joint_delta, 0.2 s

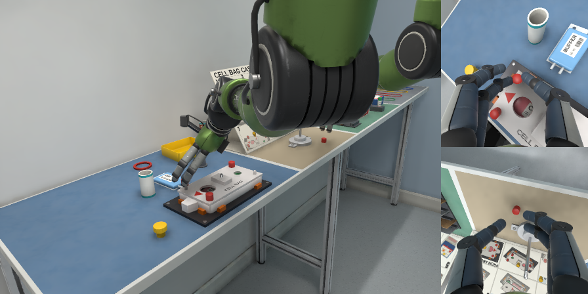R joints 38 -1 84 -42 -38 -115, 438 -561 921, 24 -21 -95, -20 94 -26, 28, tips 0 -23 145, 12 22 147, -12 23 146. L joints -37 5 77 -19 -47 150, 528 26 921, 38 48 -79, 51 -82 -26, 18, tips 0 20 145, 12 -23 146, -12 -8 147. Torso joints 826. Base. Camera -16 476 1248, 64 -69 -34, -74 -67 -5

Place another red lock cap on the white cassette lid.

R509566437591427397501t500500500i500500500m500500500 L501515467501501500485t500494498i500500500m500509496 B500500500
